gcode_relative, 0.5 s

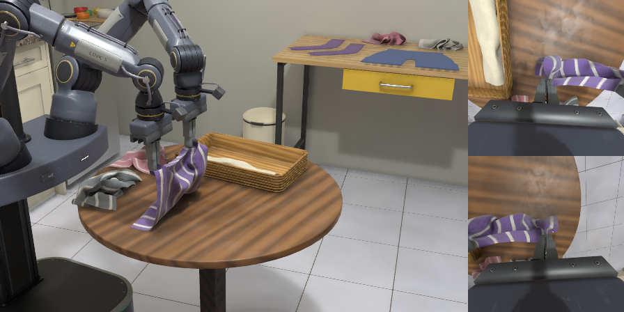R 523 -79 168, 0 0 -100, 0 -100 0, 2. L 524 89 169, 0 0 -100, 0 -100 0, 2. Camera 1275 -1134 731, -42 82 -39, 89 45 0

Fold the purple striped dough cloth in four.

T1 G91 G1 X36.7 Y0.1 Z-22.4 A0.0 B0.0 C0.0 S5.0
T2 G91 G1 X37.2 Y-0.2 Z-22.5 A0.4 B-0.4 C0.1 S0.0
